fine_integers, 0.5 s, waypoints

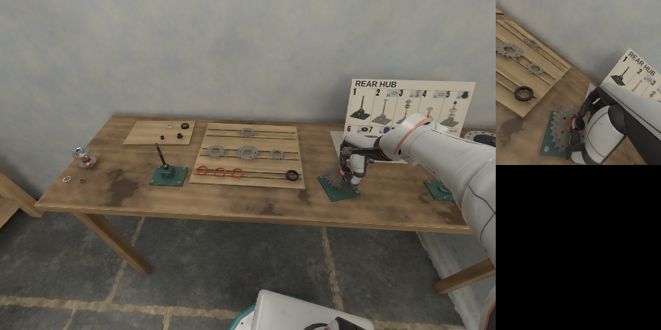R 554 -16 74, 1 1 -100, 98 19 2, 21, tips 24 36 155, 24 93 157, 9 63 94, -14 59 85, -30 58 77. Base. Camera 18 176 604, 67 17 -72, 25 -97 0
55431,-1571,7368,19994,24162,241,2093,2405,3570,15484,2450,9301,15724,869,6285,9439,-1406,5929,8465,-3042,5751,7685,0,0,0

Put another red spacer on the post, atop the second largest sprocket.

55379,-1591,6146,19991,24146,241,585,2365,3859,15383,2421,9007,15586,871,6284,9451,-1415,5920,8464,-2975,5762,7698,0,-53,0
